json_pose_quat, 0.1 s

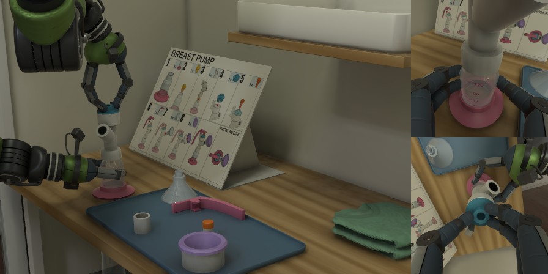R 549 133 1009, 1 0 -100, -90 44 -1, 16, tips 0 -17 146, 12 15 146, -12 17 146. L 541 133 854, 95 7 -31, 7 -100 0, 44, tips 0 30 144, 12 -31 146, -12 -31 146. Base. Camera -460 -938 1334, 75 60 -27, 62 -79 -2
{"right": {"position": [0.549, 0.133, 1.009], "rotation": [0.004, -0.528, 0.849, -0.001], "gripper": 0.016, "thumb": [0.000, -0.017, 0.146], "index": [0.012, 0.015, 0.146], "middle": [-0.012, 0.017, 0.146]}, "left": {"position": [0.541, 0.133, 0.854], "rotation": [0.022, -0.809, -0.027, -0.586], "gripper": 0.044, "thumb": [0.000, 0.030, 0.144], "index": [0.012, -0.031, 0.146], "middle": [-0.012, -0.031, 0.146]}, "base": [0.000, 0.000, 0.000]}

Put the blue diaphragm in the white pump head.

{"right": {"position": [0.549, 0.134, 1.009], "gripper": 0.017, "thumb": [0.000, -0.019, 0.146], "index": [0.012, 0.016, 0.146], "middle": [-0.012, 0.018, 0.146]}, "left": {"gripper": 0.029, "thumb": [0.000, -0.004, 0.129], "index": [0.012, -0.001, 0.136], "middle": [-0.012, -0.001, 0.136]}}
